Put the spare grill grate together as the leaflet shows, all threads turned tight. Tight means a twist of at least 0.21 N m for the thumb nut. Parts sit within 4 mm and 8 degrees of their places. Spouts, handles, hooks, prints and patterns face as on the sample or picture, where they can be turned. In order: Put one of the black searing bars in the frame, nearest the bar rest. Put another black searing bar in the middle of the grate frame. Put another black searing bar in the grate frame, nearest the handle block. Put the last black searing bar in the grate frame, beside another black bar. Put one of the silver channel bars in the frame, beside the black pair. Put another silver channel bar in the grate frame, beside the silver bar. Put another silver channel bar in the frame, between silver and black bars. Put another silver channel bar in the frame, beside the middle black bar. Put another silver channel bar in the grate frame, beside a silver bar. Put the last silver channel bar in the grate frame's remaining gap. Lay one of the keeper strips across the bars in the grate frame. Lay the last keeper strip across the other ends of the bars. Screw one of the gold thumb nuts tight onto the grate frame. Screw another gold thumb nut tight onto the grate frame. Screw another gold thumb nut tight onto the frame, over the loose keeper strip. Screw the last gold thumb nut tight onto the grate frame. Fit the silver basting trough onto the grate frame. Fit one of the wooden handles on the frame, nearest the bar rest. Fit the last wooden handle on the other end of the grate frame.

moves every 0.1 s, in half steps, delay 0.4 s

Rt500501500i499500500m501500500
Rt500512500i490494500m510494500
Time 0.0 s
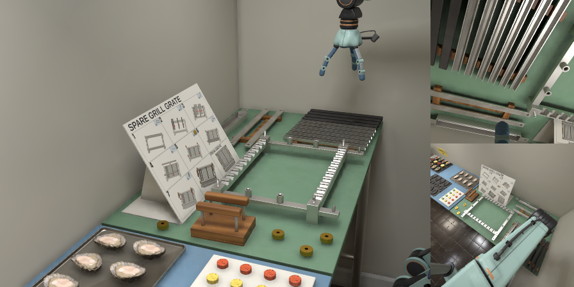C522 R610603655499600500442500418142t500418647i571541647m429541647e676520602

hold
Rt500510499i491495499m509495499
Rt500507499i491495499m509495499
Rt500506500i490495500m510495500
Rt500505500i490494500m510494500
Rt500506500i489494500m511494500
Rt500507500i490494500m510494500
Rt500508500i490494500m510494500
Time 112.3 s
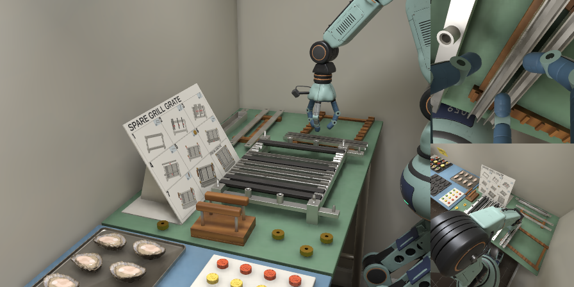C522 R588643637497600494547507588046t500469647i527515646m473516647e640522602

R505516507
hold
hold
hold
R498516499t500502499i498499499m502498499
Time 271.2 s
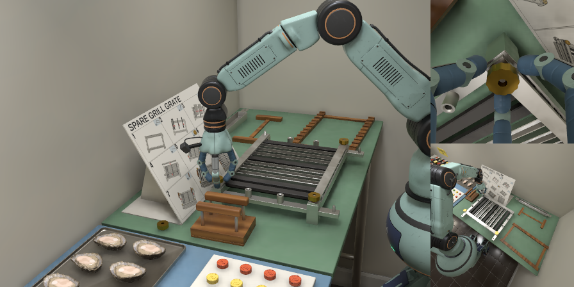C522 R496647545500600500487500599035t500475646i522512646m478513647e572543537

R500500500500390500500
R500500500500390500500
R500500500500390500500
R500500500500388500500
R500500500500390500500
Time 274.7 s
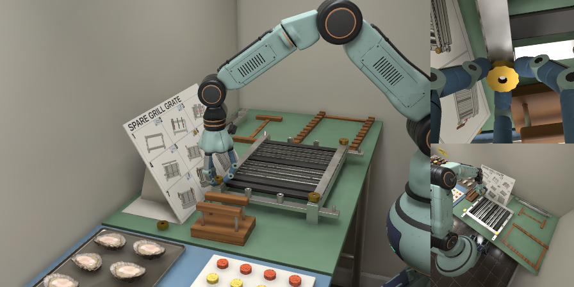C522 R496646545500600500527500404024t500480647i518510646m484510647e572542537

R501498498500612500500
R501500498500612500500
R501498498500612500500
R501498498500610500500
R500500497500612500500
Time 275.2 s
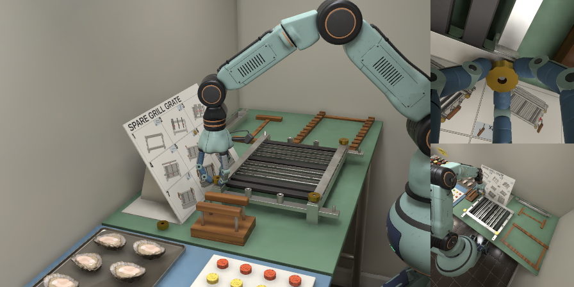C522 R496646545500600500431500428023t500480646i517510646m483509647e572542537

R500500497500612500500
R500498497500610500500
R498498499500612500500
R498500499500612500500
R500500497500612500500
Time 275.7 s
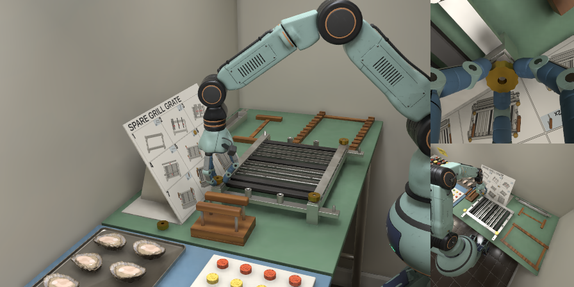C522 R496646545500600500403500524023t500480646i517510646m483510647e572542537

R498498499500610500500
R498498499500612500500
R498498499502612501500
R498498499502612501500
R498500499500610500500
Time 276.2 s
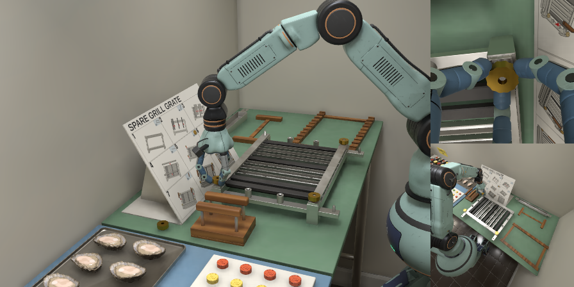C522 R496646545500600500472500596023t500480646i517510646m483510647e572543537

R500500500500612500500
R500498500500610500500
R498498499500612500500i484490492m519489489
R498500499503604500500
R500500500503564500500
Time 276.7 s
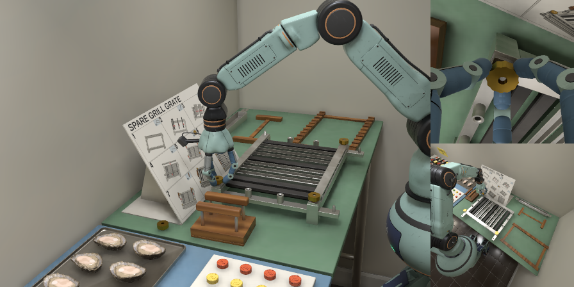C522 R496646545500600500568500573023t500480646i517510646m483510647e572542537

R500498500500524500500
Rt500512495i486492492m515489491
Rt500509496i488494494m512490493
hold
Rt500510496
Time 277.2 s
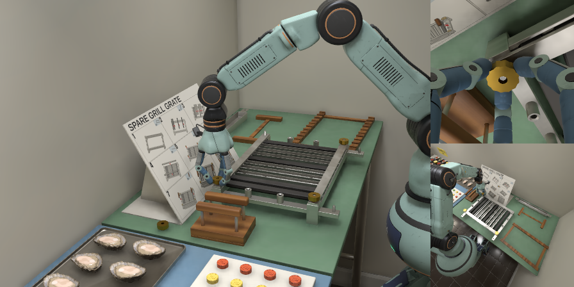C522 R496646545500600500599500510024t500481646i518510646m484510647e572542537

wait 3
Rt500505498i494497498m507495497
R500498500500492500500t500501500i499500500m501500500
R500498500500456500500t500498500i502501500m498501500
R500498500500418500500t500496500i504502500m497502500
R500500500500400500500t500496499m497502499
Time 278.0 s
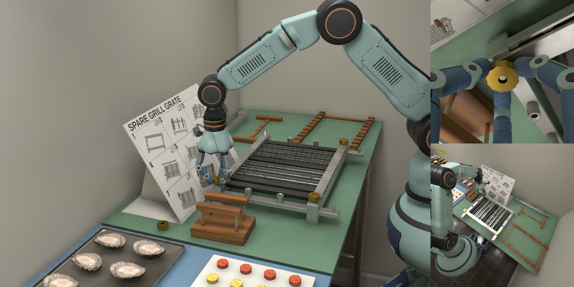C522 R496646545500600500599500511024t500480646i518510646m483510647e572542537

R500500500500396500500t500497500
R500500500498398499500m497502500
R500500500498396499500t500499500m498501500
R500502500499396502500
R500500500499398502500
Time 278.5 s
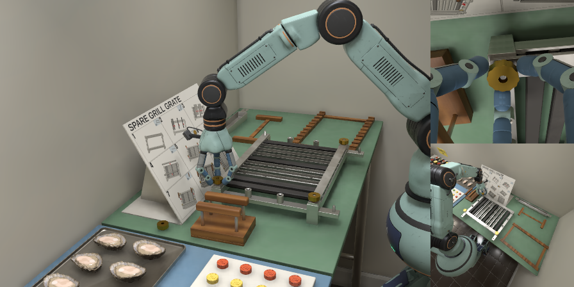C522 R496646545500600500575500566033t500476646i522513647m480512647e572542537

R500500500500396500500
R500500500500396500500
R500500500500394500500
R500500500500396500500
R500500500498396499500
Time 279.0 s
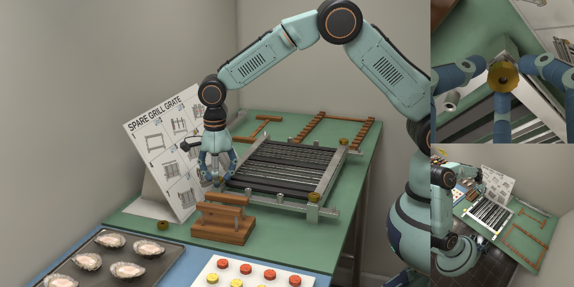C522 R496646545500600500488500599036t500474646i522513647m478513647e572542537

R500500500498396499500
R500500500500396500500
R500500500500398500500
R500500500500398500500
R500500500500398500500
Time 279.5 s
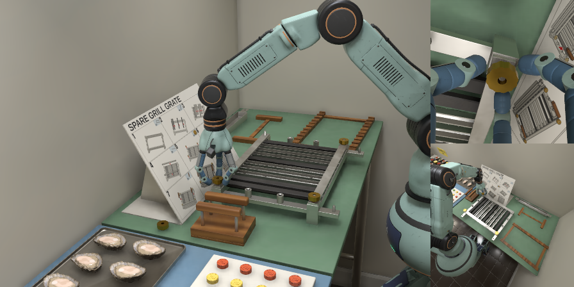C522 R496646545500600500411500545036t500474646i522513647m478513647e572542537

R500500500500398500500
R500500500500396500500
R500500500500396500500
R500500500500396500500
R500500500498394499500
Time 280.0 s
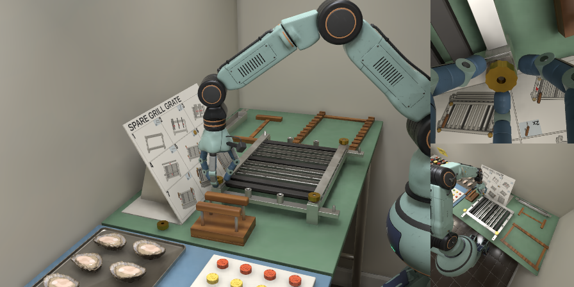C522 R496646545500600500413500451036t500474646i522513647m478513647e572542537

R500500500498396499500
R500500500500398500500
R500500500500396500500
R500500500500398500500
R500500500499398502500
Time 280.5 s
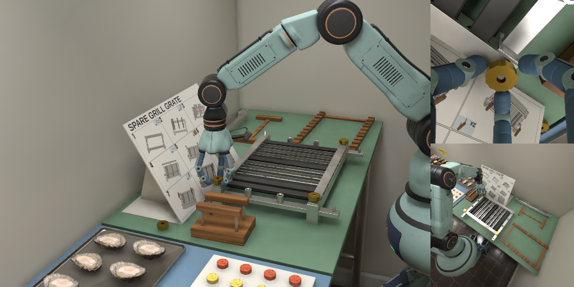C522 R496646545500600500492500400036t500474646i522513647m478513647e572543537

R500500500499396502500
R500500500500402500500
R500500500500440500500
R500500500500478500500
hold
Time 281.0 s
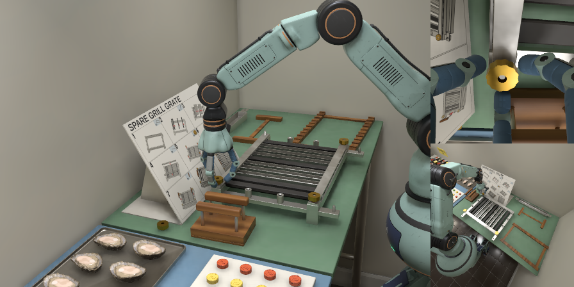C522 R496646544500600500578500437036t500474646i522513647m478513647e572542537

hold
hold
hold
hold
R500502500
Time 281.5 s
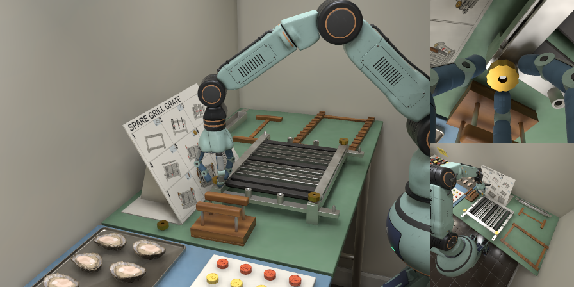C522 R496646545500600500595500469036t500474646i522513647m478513647e572542537

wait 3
Rt500505500i495497500m504497500
R500498503
Rt500505500i495497500m505497500
R500500500500502500500t500505500i495497500m505498500
R500500500t500502499i496498498m503498498
R500500500500508500500t500507497i489494494m510495495
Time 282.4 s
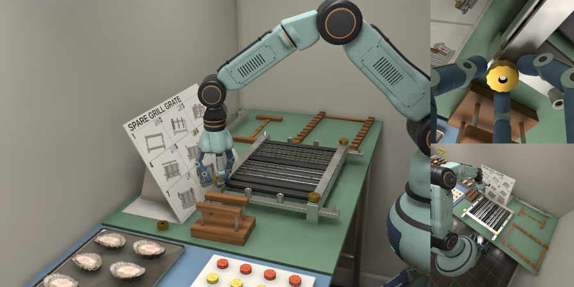C522 R496646545500600500595500469029t500478646i519511647m480511647e572542537

R500500500500548500500t500512494i483490490m516491491
R500500500500588500500t500514493i482490489m517490490
R500500500500608500500t500513494i482490490
R500500500500612500500
R500498500500612500500m516490491
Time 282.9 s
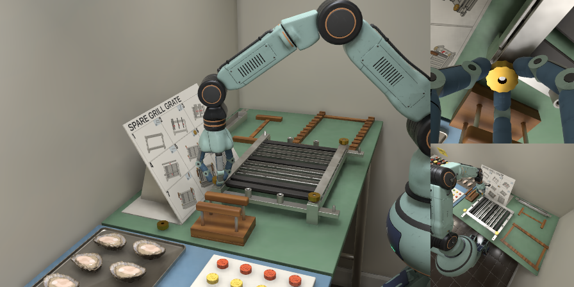C522 R496646545500600500589500455024t500480646i517510647m483510646e572542537

R500498500501612498500i482491490
R500498500501610498500
R500498500500612500500
R500498500500610500500
R500498500500608500500
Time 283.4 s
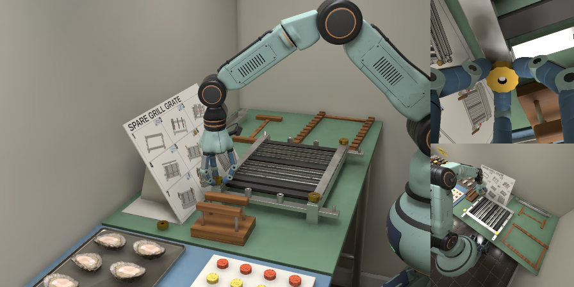C522 R496646545500600500508500400023t500480646i517509646m483510646e572542537

R500500500502612501500
R500500500502614501500
R500498500500612500500
R500498500500612500500
R500500500500610500500m515489491
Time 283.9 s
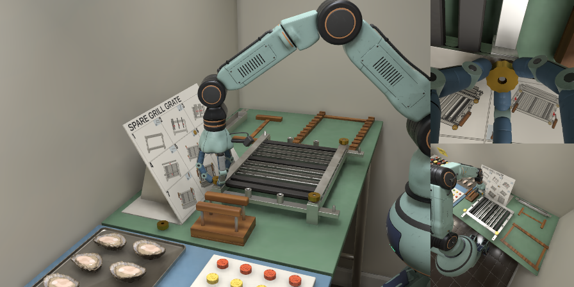C522 R496646545500600500418500443023t500480646i517510646m483510646e572542537

R500498500500612500500
R500498500500610500500
R500500500500612500500
R500498500500612500500
R500498500500612500500
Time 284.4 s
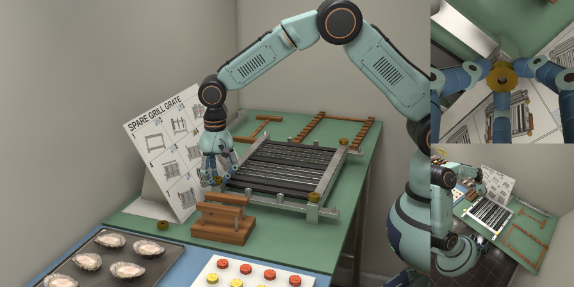C522 R496646545500600500410500543023t500480646i517510646m482510646e572542537

R500500500500610500500
R502498501500610500500
R500498500501610498500
R500500500501610498500
R500498500502610501500
